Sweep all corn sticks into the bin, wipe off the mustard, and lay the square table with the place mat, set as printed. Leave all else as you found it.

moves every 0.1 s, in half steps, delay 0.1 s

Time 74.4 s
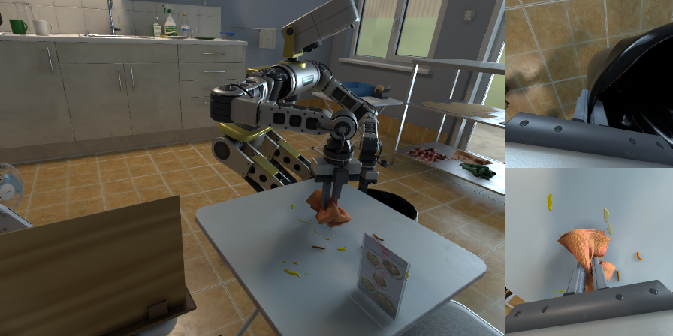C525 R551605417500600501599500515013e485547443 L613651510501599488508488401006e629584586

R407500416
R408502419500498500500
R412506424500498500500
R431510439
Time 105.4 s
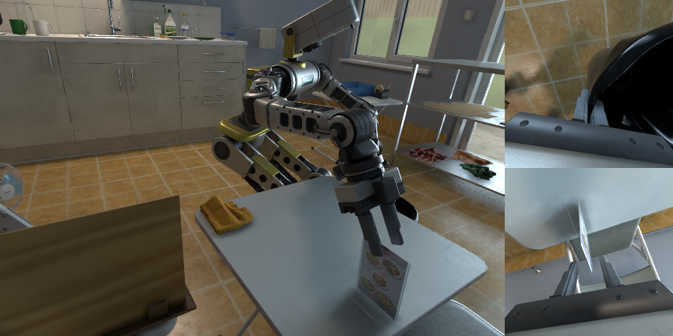C525 R562587356534586462586488550040e506547438 L613651510501599488508488401006e629584586

R502518501
hold
hold
R500498500500500500460
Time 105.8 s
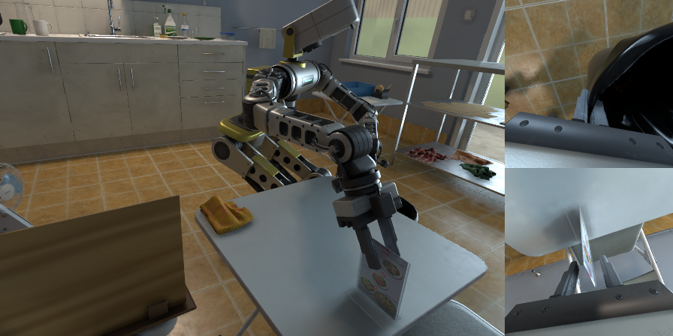C525 R562594356534586462586488550040e506549438 L613651510501599488508488401006e629584586

hold
hold
hold
R500498500
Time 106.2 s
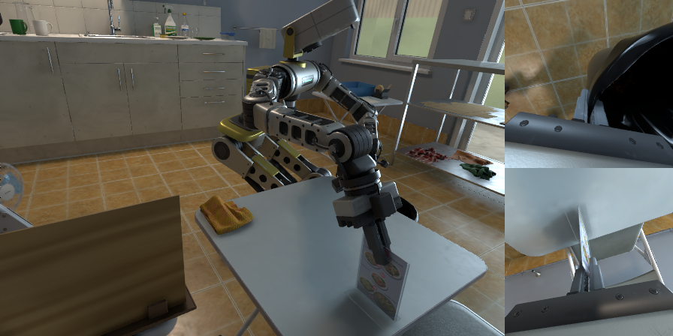C525 R562594356534586462586488550005e506549438 L613651510501599488508488401006e629584586

R500486500
R500470500
R499464502
R500466500
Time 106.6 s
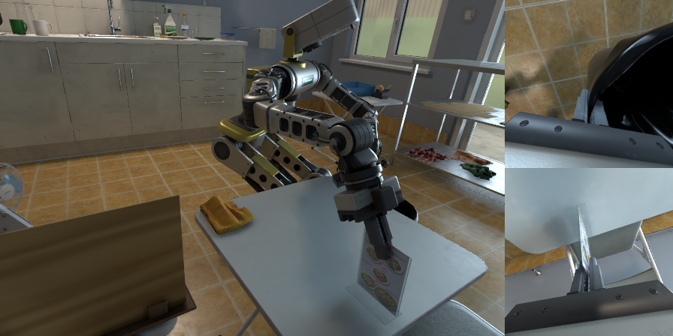C525 R562590356534586462586488550005e506548438 L613651510501599488508488401006e629584586

R500480500
R502492501
hold
hold
hold
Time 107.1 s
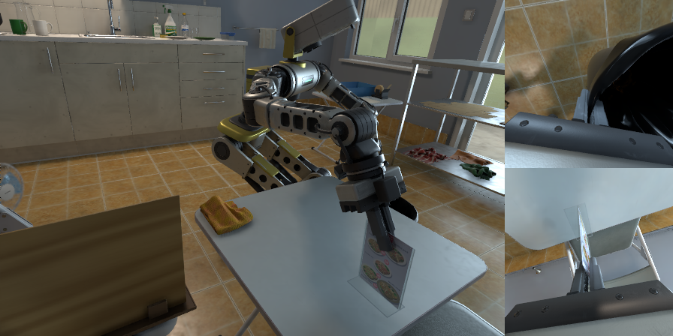C525 R562587356534586462586488550005e506547438 L613651510501599488508488401006e629584586

R502500517498494499500
R506500538498486499500
R512498569501474498500
R519500598503464499500
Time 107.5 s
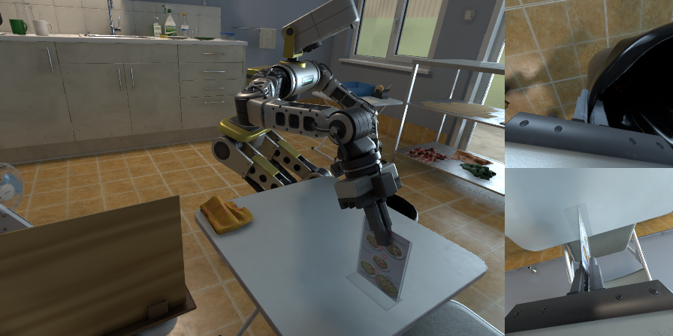C525 R563587360536586463584488554005e502547439 L613651510501599488508488401006e629584586

R522500617500458500500
R524500626500454500500
R522500629502454501500
R522502629502454501500
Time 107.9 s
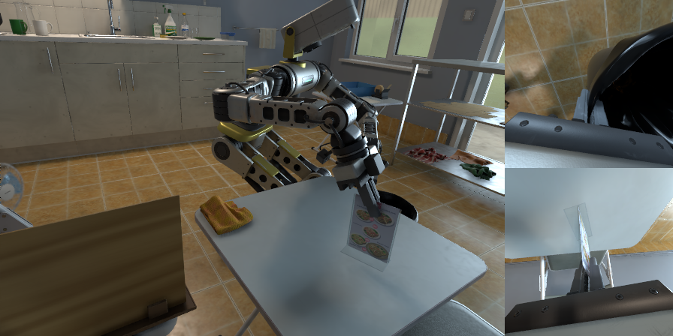C525 R568587387546586477561488578005e487546443 L613651510501599488508488401006e629584586

R523500627500452500500
R523500627503452499500
R520500628503452499500
R520502628500452500500
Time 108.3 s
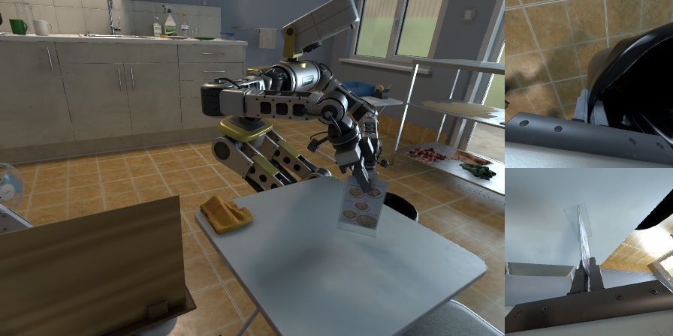C525 R573587414551586494531488594005e479544446 L613651510501599488508488401006e629584586

R520500628500454500500
R520500628500454500500
R520500628500454500500
R519500627502454501500
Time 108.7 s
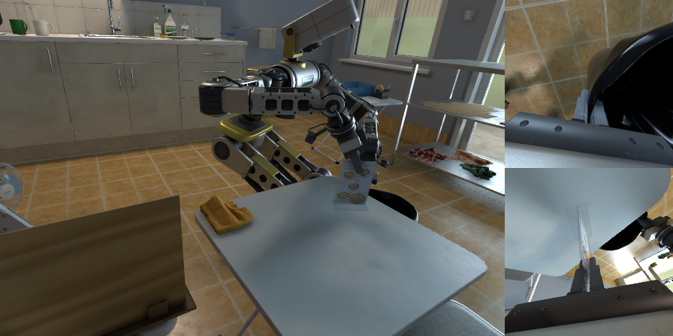C525 R576587439550586509501489599005e478544447 L613651510501599488508488401006e629584586

R517500626502452501500
R516500623501454498500
R515500609501460498500e545504481 Le503498504
R512504589502468501500
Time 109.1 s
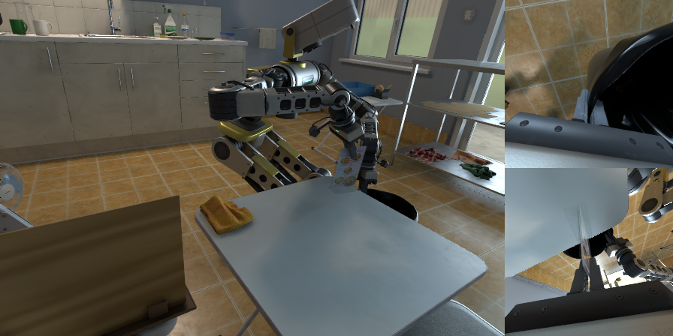C525 R580588469543586528464488593005e484546444 L613651510501599488508488401006e629584586

R508512555500480500500
R502528526500490500500
R501530507
R502526501500500500531
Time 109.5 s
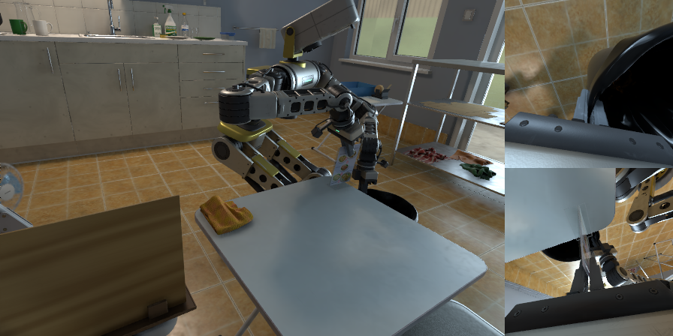C525 R581592479539586533452488587005e491547441 L612651510501599488508488401006e629584586

R500514500
hold
hold
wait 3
L501498503
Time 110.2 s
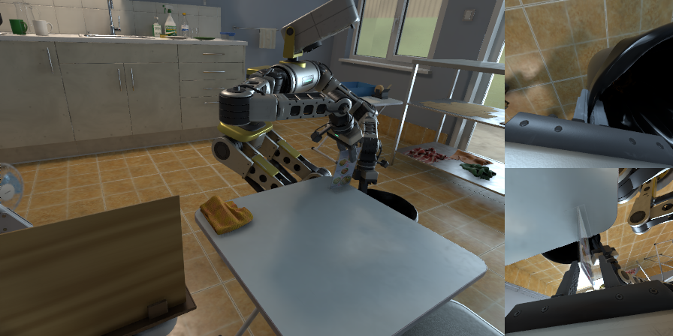C525 R581594479539586533452488587036e491548441 L613651510501599488508488401006e629584586

L502498508497498501500
L504500518497494501500
L505500528498490499500
L510500540498488499500
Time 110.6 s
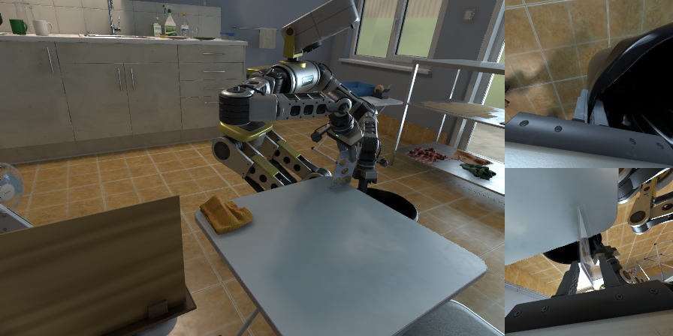C525 R581594479539586533452488587036e491548441 L613651513501599488511488401006e629584588

L511498550498486499500
L514498561497482501500
L517498569497480501500
L520498580498476499500
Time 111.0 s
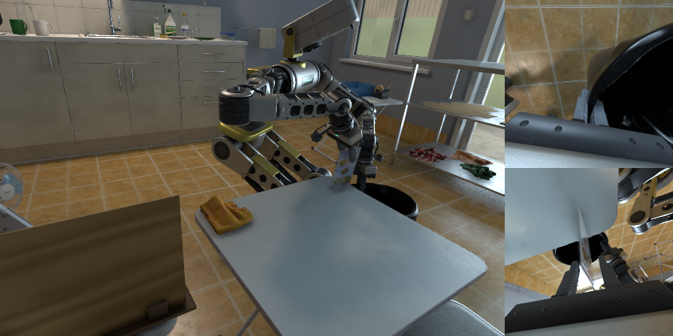C525 R581594479539586533452488587036e491548441 L616652525502599488523488403006e632584599

L521498585498474499500
L524498589498472499500
L524498589498472499500
L522498583498474499500
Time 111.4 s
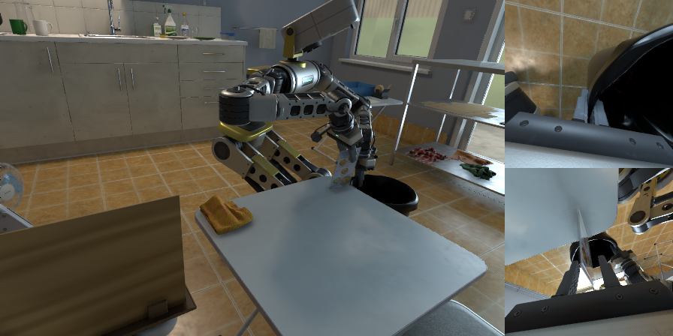C525 R582594479539586533452488587036e491548441 L620651544505599489542488410006e633583617

L521500573498476499500
L519498561498480499500
L516498553497484498500
L513498542497486498500
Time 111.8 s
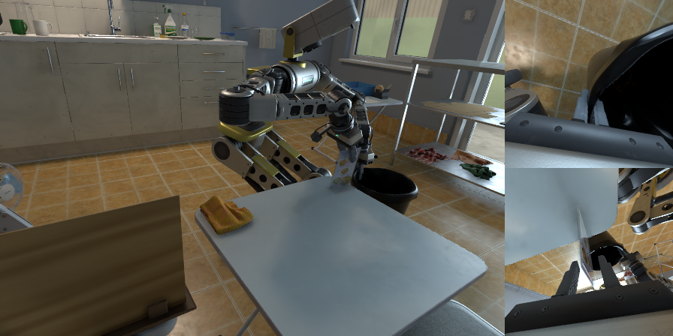C525 R581594479539586533452488587036e491548441 L624652558506599490555488417006e631579633

L511498534499488497500
L508498523
L507498513498496499500
hold
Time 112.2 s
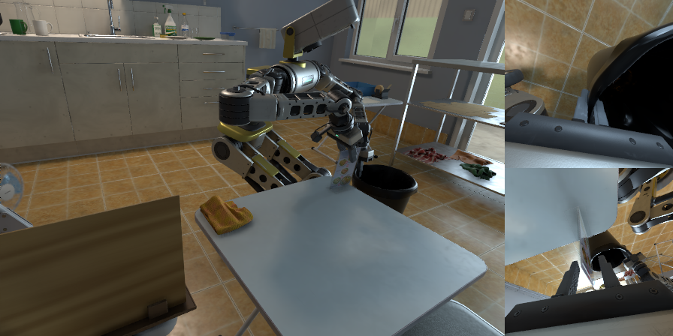C525 R581594479539586533452488587036e491548441 L626652566507599490562488422006e629577640

L502498501
hold
L500498500497500496500
hold
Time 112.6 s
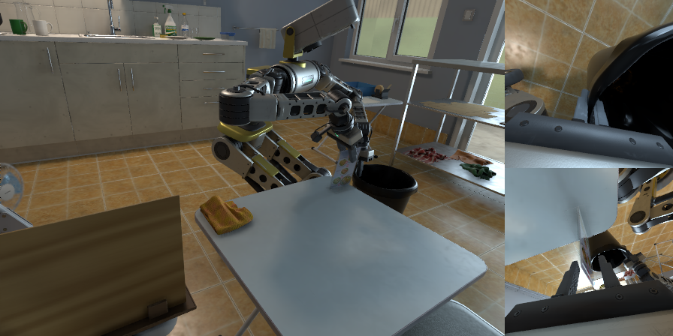C525 R582594479539586533452488587036e491548441 L627652566507599490562488423006e629576641

hold
hold
R500498500
R501490498
R502478497
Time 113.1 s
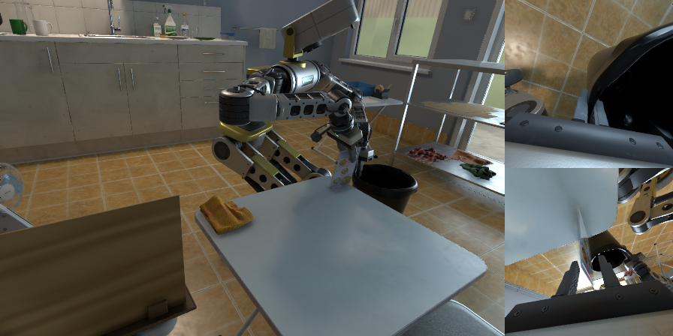C525 R582594479539586533452488587036e491548441 L627652566508599490562487423006e628576641

R503458495
R503438495
R502430497
R501432498
